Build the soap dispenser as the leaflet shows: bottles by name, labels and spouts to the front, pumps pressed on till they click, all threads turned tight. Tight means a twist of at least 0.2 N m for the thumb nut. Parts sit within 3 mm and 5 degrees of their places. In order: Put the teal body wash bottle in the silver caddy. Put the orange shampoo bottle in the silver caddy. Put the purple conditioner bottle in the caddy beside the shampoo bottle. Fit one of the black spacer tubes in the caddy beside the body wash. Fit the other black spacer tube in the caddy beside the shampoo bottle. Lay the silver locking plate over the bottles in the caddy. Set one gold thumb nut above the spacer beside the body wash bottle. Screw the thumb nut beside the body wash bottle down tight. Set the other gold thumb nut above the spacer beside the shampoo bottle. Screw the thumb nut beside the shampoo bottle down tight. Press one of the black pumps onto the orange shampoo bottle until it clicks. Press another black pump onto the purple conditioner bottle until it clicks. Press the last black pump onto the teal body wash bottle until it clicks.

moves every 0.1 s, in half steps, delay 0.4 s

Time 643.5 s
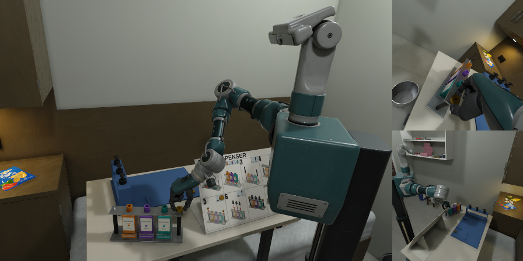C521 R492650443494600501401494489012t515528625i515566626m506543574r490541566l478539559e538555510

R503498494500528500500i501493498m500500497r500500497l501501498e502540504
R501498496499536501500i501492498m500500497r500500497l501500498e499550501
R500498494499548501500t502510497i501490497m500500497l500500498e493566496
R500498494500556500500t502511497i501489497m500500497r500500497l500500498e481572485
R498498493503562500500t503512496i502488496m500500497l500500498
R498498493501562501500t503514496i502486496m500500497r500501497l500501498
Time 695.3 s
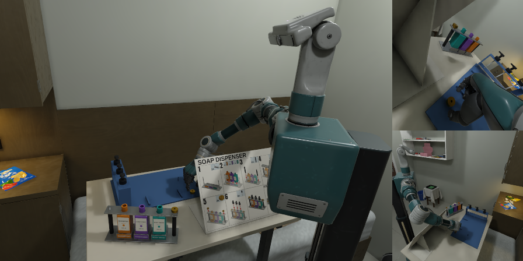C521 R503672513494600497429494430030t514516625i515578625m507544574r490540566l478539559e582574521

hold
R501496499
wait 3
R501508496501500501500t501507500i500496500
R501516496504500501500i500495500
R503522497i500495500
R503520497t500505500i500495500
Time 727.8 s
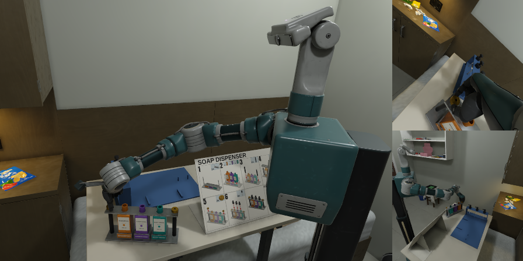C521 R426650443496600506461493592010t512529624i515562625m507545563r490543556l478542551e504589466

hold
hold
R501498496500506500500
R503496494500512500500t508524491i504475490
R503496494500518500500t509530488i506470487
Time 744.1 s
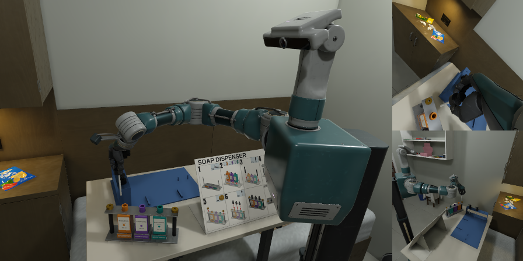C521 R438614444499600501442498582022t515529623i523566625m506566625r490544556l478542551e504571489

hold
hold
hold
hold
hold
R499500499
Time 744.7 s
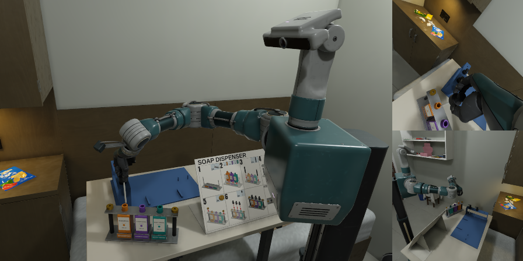C521 R441617442500600500444500583022t515529623i523566625m506566625r490544556l478542551e503573488

hold
hold
R503500497
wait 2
R498504496500492500500
R496512493500486500500
R497528494500488500500
R503544497
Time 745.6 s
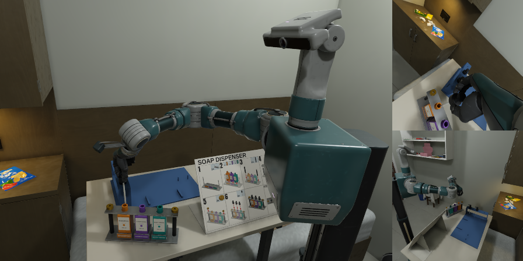C521 R440618442500600500444500583022t515529623i523566625m506566625r490544556l478542551e503573488

R506556500500500503500
R506564500499500504500
R504566501496500504500
R504564501496500504500e510526504
R504560501e507522501
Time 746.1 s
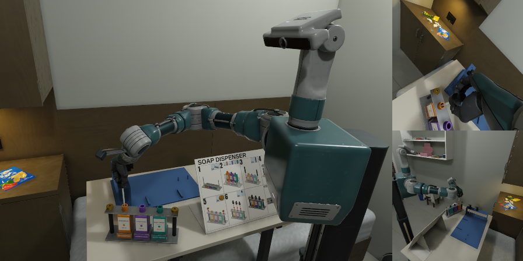C521 R440626441499600500438500578022t515529623i523566625m506566625r490544556l478542551e504577489

R504552498e506520500
R504530498
R503510497
hold
hold
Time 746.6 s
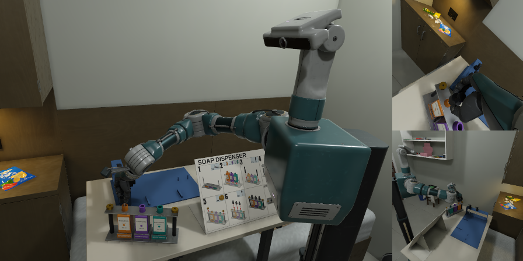C521 R440642442497600498438500578023t515529624i523566625m506567625r490544556l478542551e506584489

hold
R501500499499500499500
R501502499497500497500
R500506500
R501508499
R503510497
R503510497
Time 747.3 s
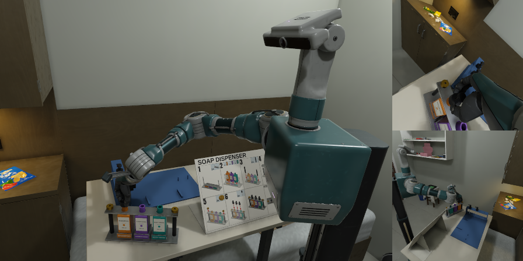C521 R440644442498600497438501578023t515528624i523566625m506567625r490544556l478542551e507584489

R501508499
R501504499
hold
hold
R503502497
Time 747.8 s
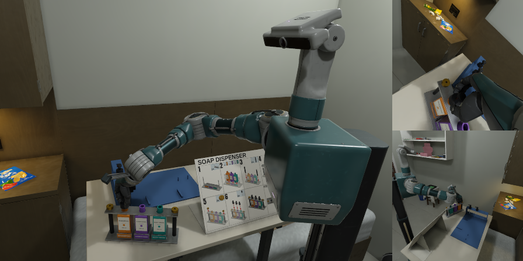C521 R440646442498600497438502578023t515528624i523566625m506567625r490544556l478542551e507585489

R503508497
R503512497
R501514499
R501514499
R504518498
R503520500
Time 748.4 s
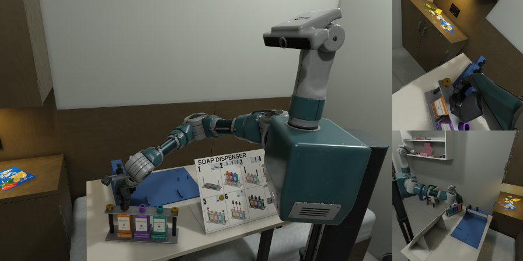C521 R440648442498600497438502578023t515528624i523566625m506567625r490544556l478542551e507586489

R503522500
Rm500485495
R503518497t505532487m500485495
R503512497
R504504498
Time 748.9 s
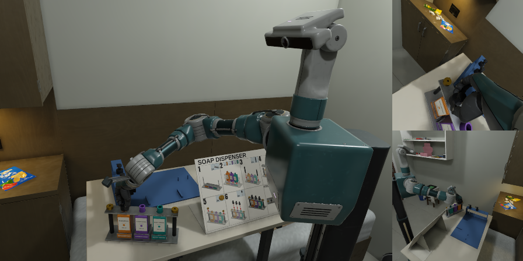C521 R440649442497600497438501578023t514528624i523566624m505566624r490544556l478542551e507587489

R504496498
R503490497
R503488497
hold
hold
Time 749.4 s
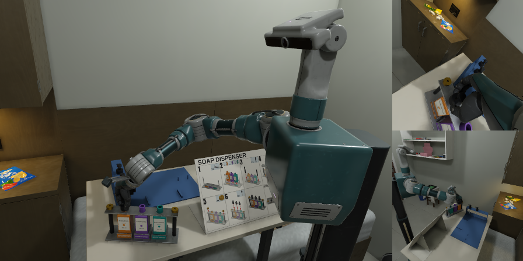C521 R440648442498600497438501578023t515528624i523566625m505567625r490544556l478542551e507587489

hold
R503496497t501517495i499492498m500492497
R503498497t500499500i500499500m500499500
Ri500501500m500501500
Rt500499500i500502500m500501500
Rt500499500i500502500m500502500
R501500499t500498500i500502500m500502500
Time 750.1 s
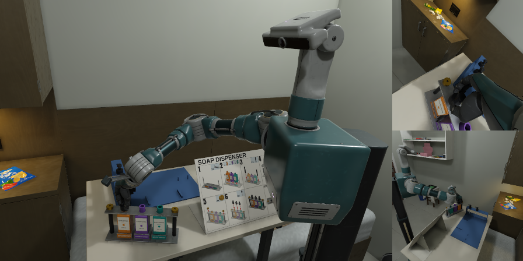C521 R440648442498600497438502578025t515527624i523567625m505567625r490544556l478542551e507587489

Rt500495500i500504500m500504499r500498503l500499503
Rt500498500i500502500m501502499r500499504
R503480497t500494500i500507500m501506500r500498506l501498506e497486503
R503450497t500490500i500512500m501511500r500500504l501500503e497470509
R497424511500498500500t500489500i500510500m500509500r500500502l500500503
R492416528501494499500t500493500i500505500r500500502l500500502
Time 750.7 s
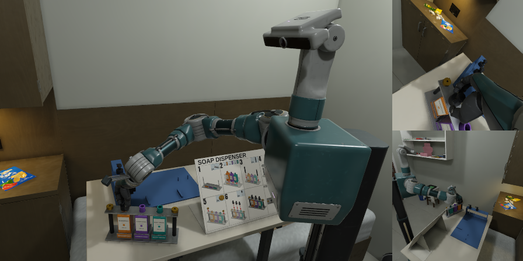C521 R440648442498600496438502578034t515523624i524572625m505572625r490542558l478541552e507587489

R482434560501490499500
R471466586501486499500r500500502l501500502
R464492604503484500500r500500501
R461496607501482501500r500499501l501500501e543486539
R461496607501482501500l500499501e536482532
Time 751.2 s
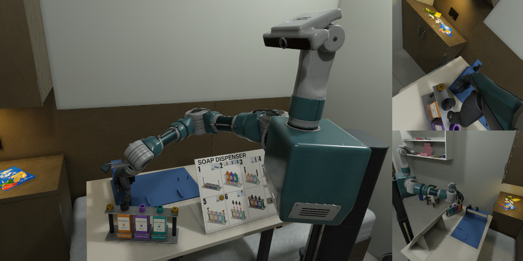C521 R439633446499600497436501577056t515512624i524583625m506582625r490542563l478540557e509578494

R463494606503484500500r500499501
R463496606504484501500
R461496604503482503500
R463500606501484501500
R464504604501486501500
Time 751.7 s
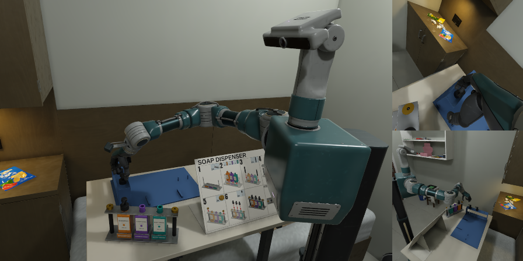C521 R429630473500600498425501566056t515511624i524583625m506582625r490541565l478539559e519574503

R474522580501488501500
R485546544501490501500e497514494
R496544513e497512494
R501522501
hold
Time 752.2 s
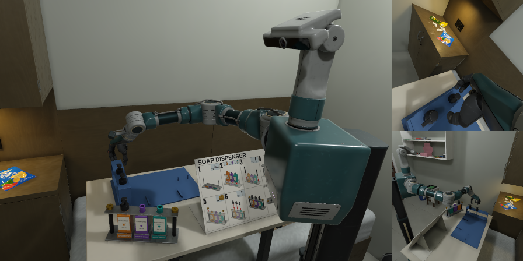C521 R419631500500600500417500555056t515511624i524583625m506582625r490540566l478539560e522575505

R503498497501500501500
hold
hold
hold
R501518496t500504500i500496500m500496500
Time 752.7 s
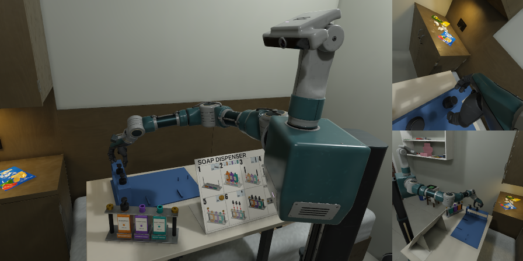C521 R417638504499600500415499553056t515511624i524583625m506582625r490540566l478539560e521576504

R501536496t500510500i500491500m500491500
R501546496t500512500i500488500m500488500
R503540497t500511500i500488500m500488500
R504526498t500510500i500488500m500488500
Rt500509500i500495500m500495500
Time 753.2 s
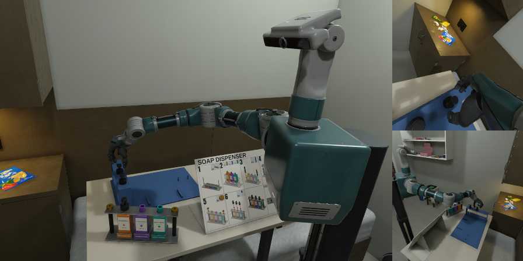C521 R417641504499600501415499552048t515515624i524579625m506578625r490540566l478539560e521578503

R503500497t500497500i500497500m500501500
Rt501511497i499494498m500494497r500500499l501500499
Rt502524492i498487496m499487495r500500497l501500497
Rt503530489i498486495m499485494
Rt502523493i498489497m500489496r500500497l501501497
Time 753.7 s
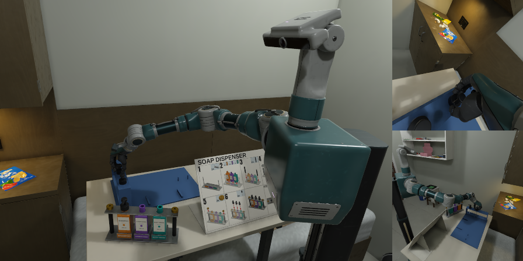C521 R417647504499600501415499552027t515525625i524566626m506568626r490540566l478539560e520580503

Rt502523493i498488497m500488496r500500497l501501497
hold
Rr500500497l500500498
R503496497i499489496r500501497l500500498
R503482497
